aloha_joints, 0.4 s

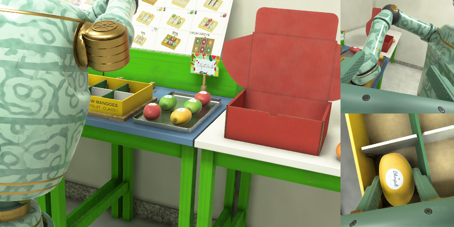R joints 119 -10 -121 90 -120 75 90, 512 74 822, 41 -5 -91, -12 -99 0, 53. L joints 31 42 22 134 -76 93 -54, 346 196 1117, 2 -100 -7, -100 -2 0, 110. Torso joints 217. Base. Camera -939 -695 1334, 91 25 -34, 28 -96 4
[0.543, 0.728, 0.387, 2.337, -1.331, 1.631, -0.938, 1.00, 2.079, -0.172, -2.116, 1.577, -2.101, 1.305, 1.574, 0.48, 0.217, 0.000, 0.000, 0.000]

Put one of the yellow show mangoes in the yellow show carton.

[0.543, 0.728, 0.386, 2.338, -1.331, 1.631, -0.938, 1.00, 2.069, -0.174, -2.122, 1.576, -2.108, 1.303, 1.585, 0.62, 0.217, 0.000, 0.000, 0.000]
